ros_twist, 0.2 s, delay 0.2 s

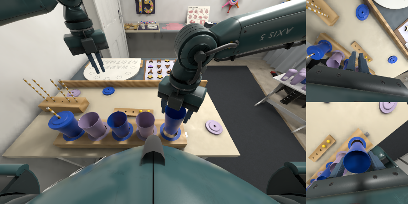R 305 -72 1016, 1 0 -100, -50 -86 0, 67. L 470 209 1084, 0 -2 -100, 51 -86 1, 10. Base. Head 0 48. Camera 108 0 1295, 67 0 -74, 0 -100 0

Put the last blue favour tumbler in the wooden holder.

right_twist: {linear: {x: 0.003, y: 0.001, z: -0.150}, angular: {x: 0.04, y: 0.00, z: 0.04}}
right_gripper: {position: 0.065}
left_twist: {linear: {x: 0.000, y: 0.000, z: 0.000}, angular: {x: 0.00, y: 0.00, z: 0.00}}
left_gripper: {position: 0.010}
cmd_vel: {linear: {x: 0.000, y: 0.000}, angular: {z: 0.00}}
head: {pan: 0.00, tilt: 0.00}
